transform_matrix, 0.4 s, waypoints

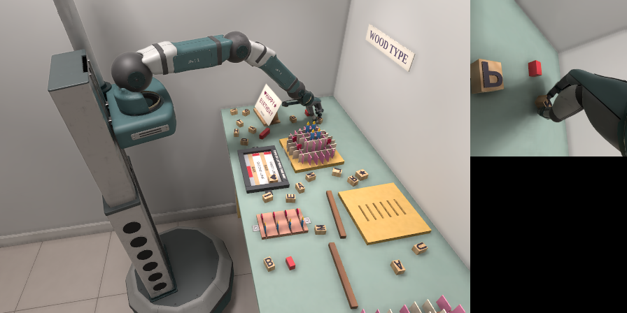R 806 53 19, 25 -33 -91, 85 53 4, 8, tips 15 30 124, 15 64 126, 7 44 67. Base. Camera 36 -879 824, 26 71 -66, 92 -39 -5
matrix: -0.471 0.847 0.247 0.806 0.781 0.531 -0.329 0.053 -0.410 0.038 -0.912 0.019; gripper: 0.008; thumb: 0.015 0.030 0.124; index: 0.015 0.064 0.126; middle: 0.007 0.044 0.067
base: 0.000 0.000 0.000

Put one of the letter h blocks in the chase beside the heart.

matrix: -0.530 0.724 0.441 0.805 0.589 0.688 -0.423 0.053 -0.610 0.036 -0.791 0.018; gripper: 0.006; thumb: 0.015 0.032 0.124; index: 0.015 0.062 0.125; middle: 0.007 0.044 0.070
